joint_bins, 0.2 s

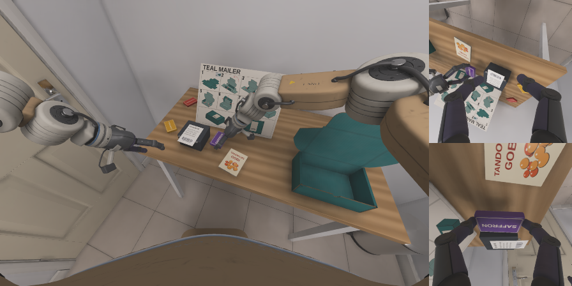R joints 95 8 -117 74 -40 8 10, 497 -27 945, 20 39 -90, -88 47 1, 79, tips 0 -50 146, 0 45 146. L joints 105 60 -103 134 -55 -9 69, 375 213 1042, 36 -40 -84, 13 92 -38, 60, tips 0 39 146, 0 -39 147. Torso joints 570. Base. Head 0 52. Camera 94 3 1433, 62 0 -79, 0 -100 0

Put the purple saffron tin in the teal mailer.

135 162 141 176 118 107 162 130 128 128 128 128 128 128 128 128 128 128 128 128 128 123 128 128 128 128 128 128 128 128 128 128 128 128
